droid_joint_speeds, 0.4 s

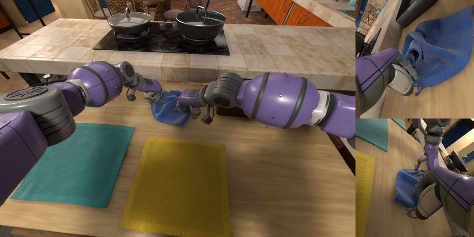R joints 97 37 -88 97 -128 43 -165, 572 -40 873, 21 -5 -98, 60 80 9, 34, tips 15 22 125, 21 71 125, 4 71 125, -13 71 122. L joints 98 16 -88 34 108 -40 -64, 706 113 818, 22 11 -97, -46 89 0, 7, tips 15 -36 125, 20 -60 125, 4 -54 125, -13 -55 122. Torso joints 427. Base. Head 0 49. Camera 166 0 1306, 66 0 -75, 0 -100 0

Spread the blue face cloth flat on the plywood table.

[0.00, 0.00, 0.00, 0.00, 0.00, 0.00, 0.00, 0.65, 0.000, 0.000, 0.000, 0.000, 0.000, 0.000, 0.000, 0.000, 0.000, 0.000, 0.000, 0.000, 0.00, -0.03, 0.01, -0.05, 0.01, -0.01, -0.02, 1.00, 0.000, -0.011, 0.000, 0.001, 0.015, 0.001, 0.000, 0.012, 0.000, 0.000, 0.014, 0.000, 0.000, 0.000, 0.000, 0.000, 0.00, 0.00]
